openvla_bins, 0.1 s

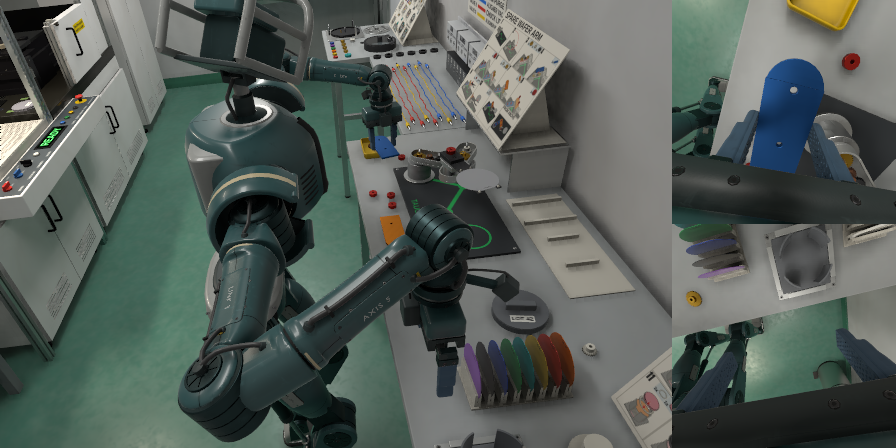R 138 180 699, 9 80 60, 8 59 -80, 110. L 145 -247 1525, 10 80 60, 96 -22 14, 55. Base. Camera 837, -9 -80 -60

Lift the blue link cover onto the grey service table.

128 128 128 128 128 128 255 124 142 141 129 134 132 93 128 128 128
